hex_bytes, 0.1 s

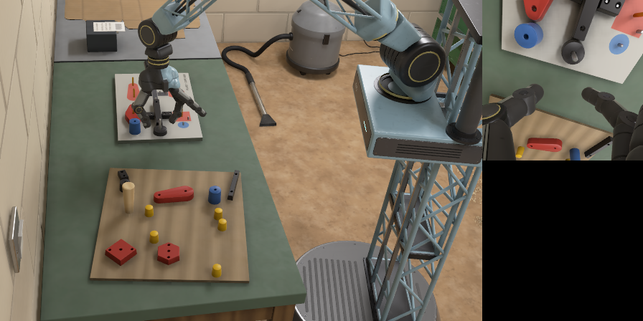R -152 1074 1575, 3 100 -8, 91 0 41, 56, tips 0 -40 176, 30 122 159, 0 39 178, -30 125 156. Base. Camera 2031, 5 61 79, 100 -9 0

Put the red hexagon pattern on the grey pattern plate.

6C47928057F381177C948800800800800800800800800800800800800800800800
